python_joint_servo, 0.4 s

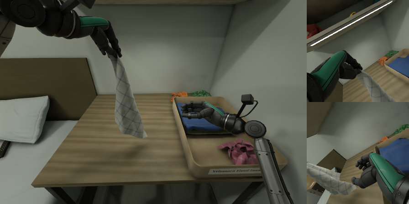R joints 18 15 6 114 68 -60 42, 546 -128 1001, 14 97 -21, 99 -14 -1, 36, tips 15 21 124, 21 72 125, 4 72 125, -13 73 122, -27 75 109. L joints 81 43 -35 115 54 -79 43, 559 116 1216, 43 -30 -85, -85 17 -49, 0, tips 13 -46 123, 21 -50 125, 5 -52 127, -12 -47 122, -28 -49 109. Torso joints 223. Base. Head 0 24. Camera 160 -1 1294, 84 0 -54, 0 -100 0
right.servo_j([0.316, 0.263, 0.106, 1.994, 1.179, -1.052, 0.739])
right.gripper.move(0.036)
right.move_thumb(0.015, 0.021, 0.124)
right.move_index(0.021, 0.072, 0.125)
right.move_middle(0.004, 0.072, 0.125)
right.move_ring(-0.013, 0.073, 0.122)
right.move_little(-0.027, 0.075, 0.109)
left.servo_j([1.418, 0.756, -0.604, 2.000, 0.940, -1.379, 0.748])
left.gripper.move(0.000)
left.move_thumb(0.013, -0.046, 0.123)
left.move_index(0.021, -0.050, 0.125)
left.move_middle(0.005, -0.052, 0.127)
left.move_ring(-0.012, -0.047, 0.122)
left.move_little(-0.028, -0.049, 0.109)
torso.move(0.223)
base.move(0.000, 0.000, 0.000)
head.move(0.000, 0.422)

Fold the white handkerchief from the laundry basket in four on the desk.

right.servo_j([0.308, 0.241, 0.087, 1.996, 1.166, -1.031, 0.744])
right.gripper.move(0.037)
right.move_middle(0.004, 0.073, 0.125)
right.move_little(-0.028, 0.075, 0.109)
left.servo_j([1.375, 0.767, -0.533, 1.915, 1.157, -1.277, 0.503])
left.move_thumb(0.020, -0.079, 0.104)
left.move_index(0.019, -0.027, 0.114)
left.move_middle(0.005, -0.036, 0.119)
left.move_little(-0.028, -0.050, 0.109)
